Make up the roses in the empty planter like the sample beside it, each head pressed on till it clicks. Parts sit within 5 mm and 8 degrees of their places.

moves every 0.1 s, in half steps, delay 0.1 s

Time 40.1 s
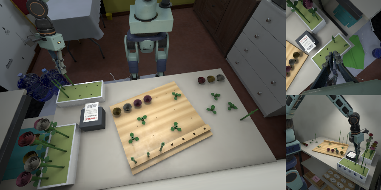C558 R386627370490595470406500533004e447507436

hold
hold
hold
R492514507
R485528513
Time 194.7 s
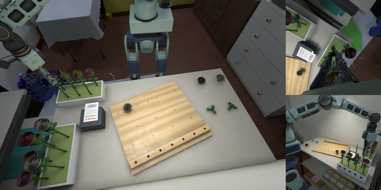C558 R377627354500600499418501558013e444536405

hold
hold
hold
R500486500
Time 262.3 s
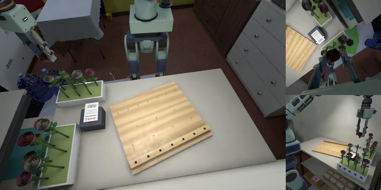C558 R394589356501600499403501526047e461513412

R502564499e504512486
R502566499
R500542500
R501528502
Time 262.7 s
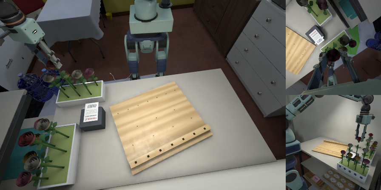C558 R394601356501600499403501526047e461515410

R500522500
R499516498
R500512500
R500508500
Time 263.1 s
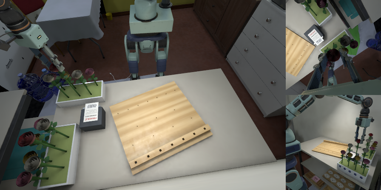C558 R394605356501600499403501526047e461516409

hold
hold
hold
R501506504
R501510504
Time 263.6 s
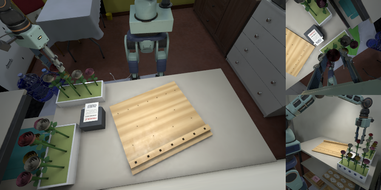C558 R394605356501600499403501526047e461516409

R501514502
R500520500
R500518500
hold
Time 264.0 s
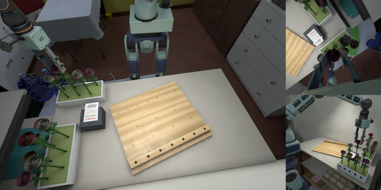C558 R394607357501600499403501526047e461516409

hold
R500504500
R500500500500500500513
hold
hold
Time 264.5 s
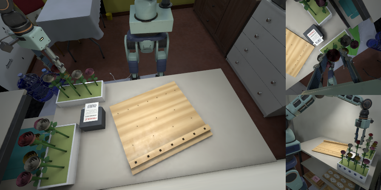C558 R394607357501600499403501526049e461516409

hold
R500496500
R500476500
R501452502500500500540
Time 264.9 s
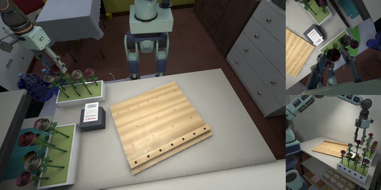C558 R395606357501600499403501526060e461516409

R506428511500506500500
R515418520500512500500
R532428540502522499500
R547444558502530499500
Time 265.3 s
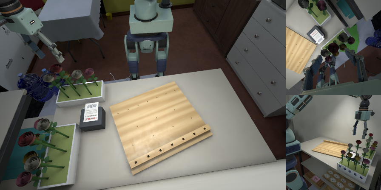C558 R398589362501600499406501535100e466508415

R555454568500534500500
R555458570499534498500
R552466567501532497500
R548478560502528499500
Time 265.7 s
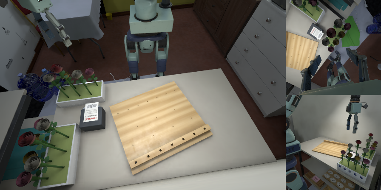C558 R409581375501600498416502555100e476497426

R532504540502518499500
R518524521502508499500
R504524507
hold
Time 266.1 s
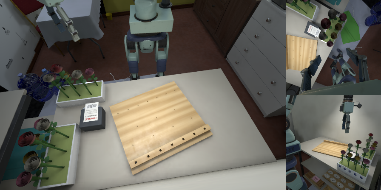C558 R415583382500600498423501564100e482492434

hold
hold
hold
hold
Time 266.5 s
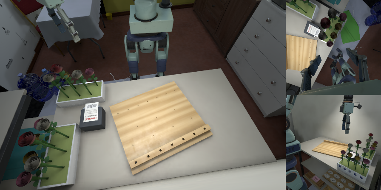C558 R415583383501600499423501564100e482492434

hold
hold
hold
hold
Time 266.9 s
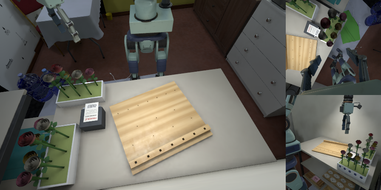C558 R415583383501600499423501564100e482492434

done
